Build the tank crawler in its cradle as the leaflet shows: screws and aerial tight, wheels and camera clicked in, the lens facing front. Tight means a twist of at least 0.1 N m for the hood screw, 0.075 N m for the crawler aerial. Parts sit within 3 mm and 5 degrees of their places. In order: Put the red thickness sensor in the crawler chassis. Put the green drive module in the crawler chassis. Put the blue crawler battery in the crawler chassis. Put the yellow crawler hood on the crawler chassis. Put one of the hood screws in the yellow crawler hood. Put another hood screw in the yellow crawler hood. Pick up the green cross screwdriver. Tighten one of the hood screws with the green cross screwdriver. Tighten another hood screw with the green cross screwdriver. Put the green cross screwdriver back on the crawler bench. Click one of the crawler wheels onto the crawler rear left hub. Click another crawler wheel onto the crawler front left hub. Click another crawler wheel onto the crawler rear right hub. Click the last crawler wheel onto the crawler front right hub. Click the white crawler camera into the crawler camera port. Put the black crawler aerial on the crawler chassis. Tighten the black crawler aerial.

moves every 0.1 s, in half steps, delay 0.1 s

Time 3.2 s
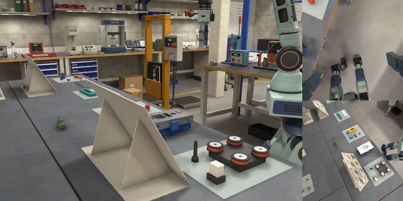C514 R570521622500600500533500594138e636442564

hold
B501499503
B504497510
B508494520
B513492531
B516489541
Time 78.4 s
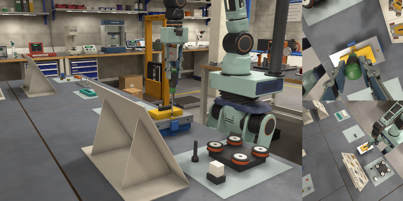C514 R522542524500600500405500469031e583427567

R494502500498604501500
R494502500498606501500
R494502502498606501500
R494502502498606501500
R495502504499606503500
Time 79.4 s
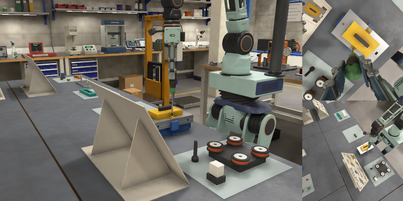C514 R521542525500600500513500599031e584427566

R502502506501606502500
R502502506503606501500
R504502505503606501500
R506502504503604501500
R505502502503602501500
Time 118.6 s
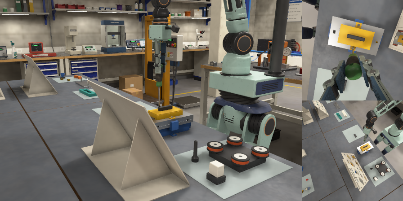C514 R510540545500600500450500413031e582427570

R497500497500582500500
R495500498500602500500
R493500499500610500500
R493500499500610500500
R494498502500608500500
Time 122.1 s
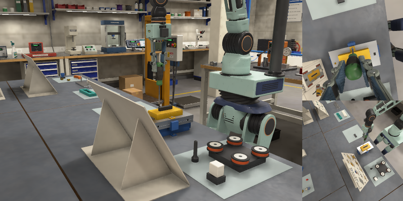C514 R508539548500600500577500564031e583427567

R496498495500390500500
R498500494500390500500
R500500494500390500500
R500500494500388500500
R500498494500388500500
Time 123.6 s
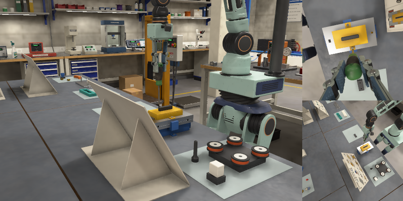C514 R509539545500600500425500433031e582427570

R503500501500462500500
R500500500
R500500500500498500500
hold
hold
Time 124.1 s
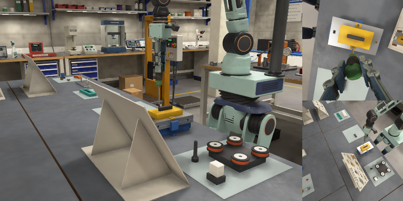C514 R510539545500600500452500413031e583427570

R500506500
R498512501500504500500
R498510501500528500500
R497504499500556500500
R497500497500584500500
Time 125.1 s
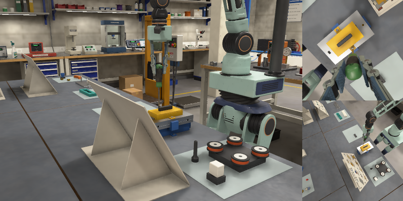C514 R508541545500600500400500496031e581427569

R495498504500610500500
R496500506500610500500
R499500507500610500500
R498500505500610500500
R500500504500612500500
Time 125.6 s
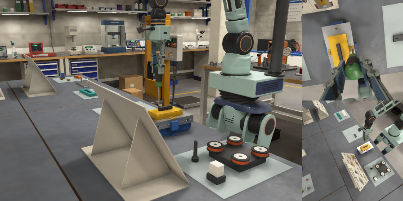C514 R507541546499600500448500585031e581427568

R502500506500612500500
R503500507500610500500
R504500505500610500500
R504500505500612500500
R505500502500610500500
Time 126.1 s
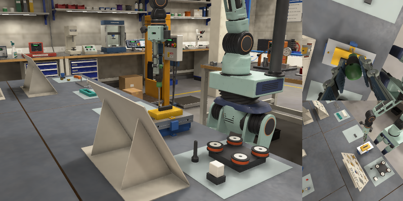C514 R508541547500600500550500587031e581427567

R505498502500612500500
R504498500500610500500
R506500500500610500500
R506500498500606500500e506500489
R506500498500592500500
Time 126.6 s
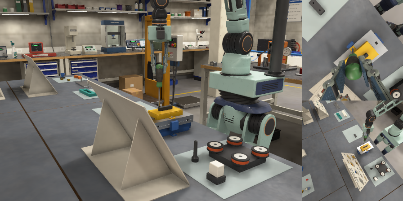C514 R509541548500600500600500498031e583427566

R506500498500572500500
R502500499500540500500
R500498500
R500490500
R500482500500496500500
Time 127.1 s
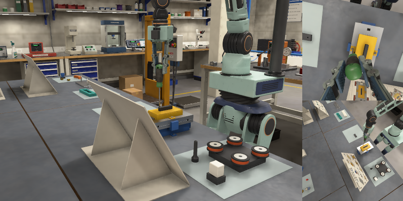C514 R510541547500600500585500447031e584427565

R498488501500472500500
R496496502500442500500
R494500502500416500500
R494500502500400500500
R494500502500392500500
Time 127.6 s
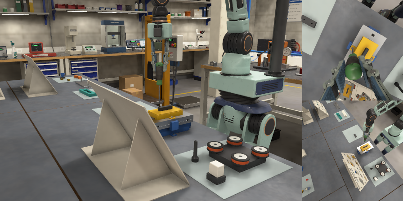C514 R509538548500600500599500485031e584427566

R494500500500388500500
R495500498500388500500
R495498498500390500500
R496498495500390500500
R496500495500390500500
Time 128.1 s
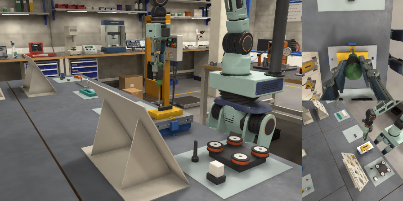C514 R508538548500600500562500578031e583427566

R498500494500390500500
R498500494500390500500
R500500494500390500500
R501500493500388500500
R502498495500388500500
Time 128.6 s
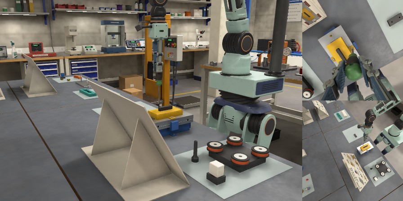C514 R507538546500600500462500593031e582427567

R503498497500390500500
R505500496499390498500
R505500496499388498500
R506500498500390500500
R506498500500390500500
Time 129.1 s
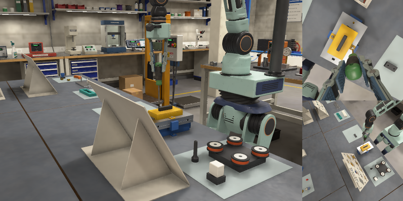C514 R508538545500600500401500511031e582427568

R507498501500390500500
R505500502500392500500
R505500502500408500500
R503500503500430500500
R503500501500460500500
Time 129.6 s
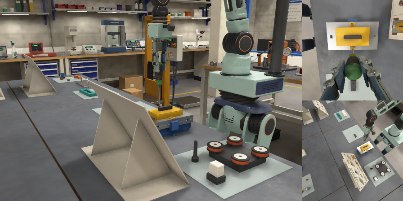C514 R510538545500600500436500423031e583427569

R500500500500486500500
hold
hold
R500506500
R500514500498504501500
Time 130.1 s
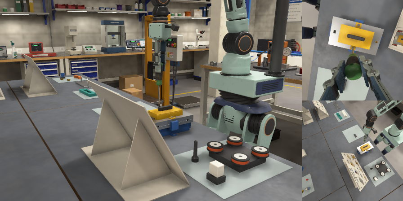C514 R510538545500600500451500413031e583427570

R499510498498528501500
R499502498500556500500
R497500497500582500500
R495500498500602500500
R493500499500610500500
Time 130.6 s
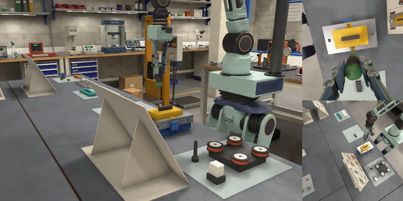C514 R509540544499600499416499446031e582427569

R494500500500612500500
R494500502500612500500
R494500502500610500500
R495500504500610500500
R495500504500610500500
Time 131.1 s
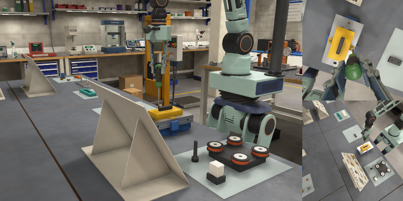C514 R508541545499600500412499548031e581427567

R496498506500610500500
R499498507500612500500
R500500506500612500500
R502500506500612500500
R503500507500612500500
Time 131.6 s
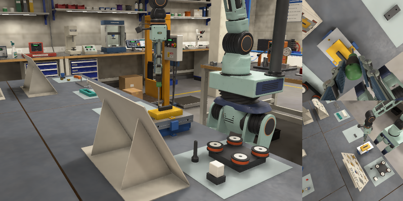C514 R507540547499600500499500600031e581427566

R505500507500610500500
R504500505500610500500
R505500502500610500500
R507500501500612500500
R507500501500610500500
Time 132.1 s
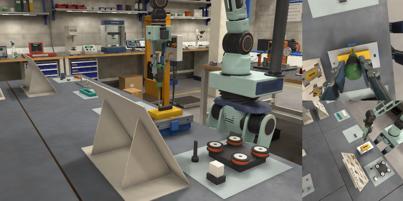C514 R508541548500600501587500549031e582427566

R506498500500610500500
R506498498500608500500
R506500498500592500500
R504500498500570500500
R501500497500538500500
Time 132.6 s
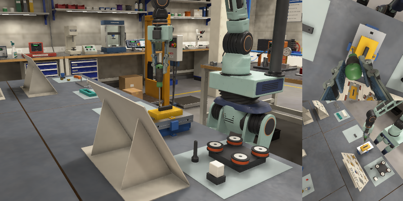C514 R510541548500600500591500458031e584427565

R500498500500514500500
R500490500
R500484500500496500500
R500488500500472500500
R496496502500442500500
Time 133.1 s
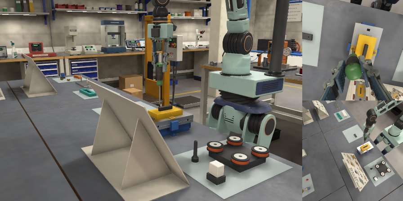C514 R510538547500600500587500451031e585427566

R495498504500416500500
R494500502500400500500
R494500500500392500500
R493500499500390500500
R493500499500390500500
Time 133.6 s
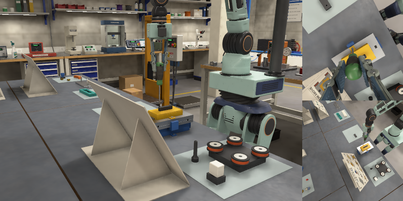C514 R508538548500600501593500536031e584427566

R495500498500390500500
R496500495500390500500
R496498495500388500500
R496498495500390500500
R498500494500388500500
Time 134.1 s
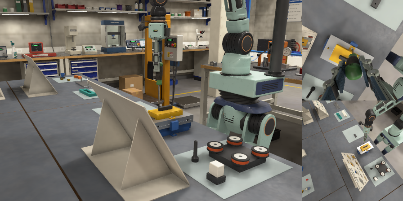C514 R507538547500600501514499599031e582427567

R500500494500388500500
R501500493500388500500
R503498492500390500500
R505498496500390500500
R505500496500388500500
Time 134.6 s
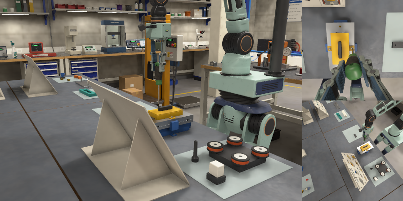C514 R507538545499600500420499560031e582427567

R506500498500390500500
R506500498500390500500
R506500500500388500500
R507500501500388500500
R507500501500394500500
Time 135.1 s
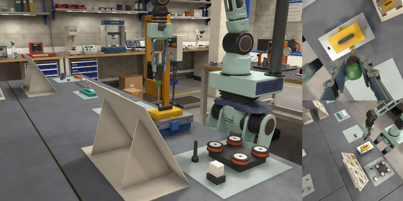C514 R509538545499600499408499460031e583427569

R505498502500408500500
R503498503500428500500
R501500502500460500500
R500500500
R500500500500498500500
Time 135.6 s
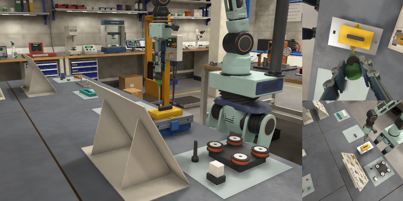C514 R510538545500600499451499413031e583427570

hold
hold
R500504500502500499500
R500508500
R499510498
R502510499500504500500
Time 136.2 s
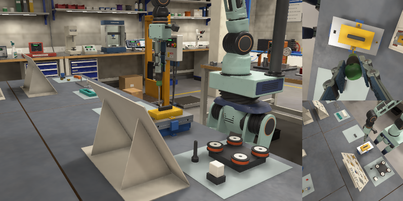C514 R510539545500600500452500412031e583427570

R499506498500528500500
R497502499500556500500
R495500498500582500500
R495500498500602500500
R495500498500610500500
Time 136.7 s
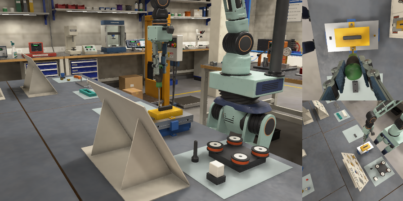C514 R509541545500600500422500438031e581427569

R494500500502612499500
R494500500502610499500e498502486
R494500502500610500500
R495500504500612500500
R496500506500612500500
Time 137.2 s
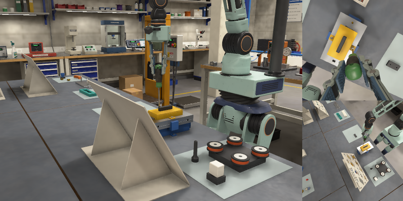C514 R508541545500600500407500537031e581428566

R498500505500610500500
R500500504500610500500
R500498506502610499500
R500500506502610499500
R500500506500610500500
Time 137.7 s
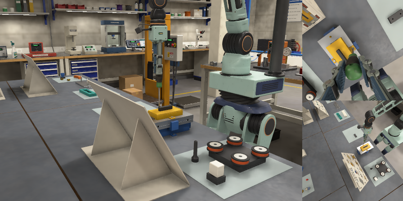C514 R507541546500600500488500599031e581428565

R505500507500610500500
R505498507500612500500
R505500502500610500500
R504500500500612500500
R507500501502612499500
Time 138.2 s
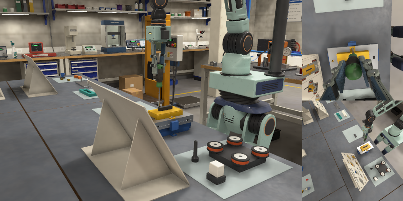C514 R508541548500600499581500559031e582427564

R506498500502610499500
R506500498501606502500
R506500498501594502500
R504500498500570500500
R502498499500538500500
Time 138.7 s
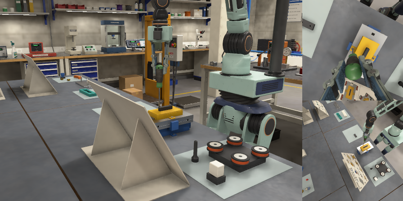C514 R510541547500600500593500463031e584427564

R500498500500512500500
R500490500
R500484500500496500500
R498486501500472500500
R496496502500442500500
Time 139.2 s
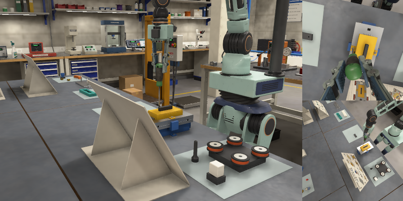C514 R510539547500600500586500449031e585427565

R494500502500412500500
R494500502500394500500
R494500500500386500500
R493500499500386500500
R493500499500386500500
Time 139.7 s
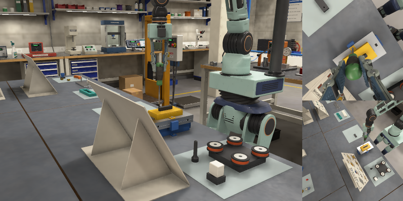C514 R509539548500600500596500530031e584427565

R495498498499384498500
R496498495500384500500
R498500494500384500500
R500500494500384500500
R500500494500384500500
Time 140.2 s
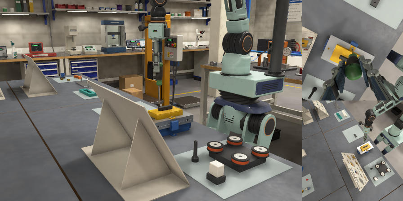C514 R507539547500600500516500599031e582427566

R500500494500384500500
R501498493500388500500
R502498495500404500500
R503500497500426500500
R502500499500460500500
